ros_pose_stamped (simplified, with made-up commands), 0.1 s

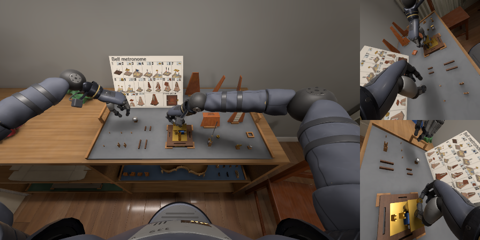R 525 26 898, -1 0 -100, 57 82 -1, 3, tips 17 34 106, 18 60 107, 7 44 64, -10 41 57, -22 41 52. L 533 273 966, 0 0 -100, -26 96 0, 7, tips 15 -31 124, 15 -63 125, 6 -44 74, -10 -40 66, -21 -39 60. Base. Head 0 50. Camera 128 0 1409, 64 0 -77, 0 -100 0
right_pose: {position: {x: 0.5250, y: 0.0264, z: 0.8983}, orientation: {x: -0.299, y: -0.954, z: 0.003, w: 0.003}}
right_gripper: {position: 0.0032}
right_thumb: {thumb_x: 0.0174, thumb_y: 0.0338, thumb_z: 0.1056}
right_index: {index_x: 0.0182, index_y: 0.0596, index_z: 0.1070}
right_middle: {middle_x: 0.0065, middle_y: 0.0444, middle_z: 0.0636}
right_ring: {ring_x: -0.0096, ring_y: 0.0413, ring_z: 0.0570}
right_little: {little_x: -0.0217, little_y: 0.0412, little_z: 0.0515}
left_pose: {position: {x: 0.5329, y: 0.2726, z: 0.9663}, orientation: {x: -0.133, y: 0.991, z: -0.001, w: 0.001}}
left_gripper: {position: 0.0069}
left_thumb: {thumb_x: 0.0149, thumb_y: -0.0312, thumb_z: 0.1245}
left_index: {index_x: 0.0152, index_y: -0.0627, index_z: 0.1255}
left_middle: {middle_x: 0.0059, middle_y: -0.0435, middle_z: 0.0741}
left_ring: {ring_x: -0.0098, ring_y: -0.0401, ring_z: 0.0657}
left_little: {little_x: -0.0213, little_y: -0.0389, little_z: 0.0597}
base: {forward: 0.0000, left: 0.0000, turn_left: 0.000}
head: {pan: 0.002, tilt: 0.873}

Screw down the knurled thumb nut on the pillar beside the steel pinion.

right_pose: {position: {x: 0.5233, y: 0.0265, z: 0.8971}, orientation: {x: -0.460, y: -0.888, z: 0.001, w: -0.001}}
right_gripper: {position: 0.0000}
right_thumb: {thumb_x: 0.0177, thumb_y: 0.0407, thumb_z: 0.1016}
right_index: {index_x: 0.0194, index_y: 0.0518, index_z: 0.1034}
right_middle: {middle_x: 0.0066, middle_y: 0.0446, middle_z: 0.0626}
right_ring: {ring_x: -0.0100, ring_y: 0.0411, ring_z: 0.0574}
right_little: {little_x: -0.0214, little_y: 0.0412, little_z: 0.0513}
left_pose: {position: {x: 0.5325, y: 0.2726, z: 0.9663}, orientation: {x: -0.133, y: 0.991, z: -0.001, w: 0.002}}
left_gripper: {position: 0.0068}
left_thumb: {thumb_x: 0.0150, thumb_y: -0.0315, thumb_z: 0.1245}
left_index: {index_x: 0.0157, index_y: -0.0633, index_z: 0.1256}
left_middle: {middle_x: 0.0057, middle_y: -0.0437, middle_z: 0.0742}
left_ring: {ring_x: -0.0098, ring_y: -0.0400, ring_z: 0.0657}
left_little: {little_x: -0.0209, little_y: -0.0395, little_z: 0.0589}
head: {pan: 0.004, tilt: 0.872}
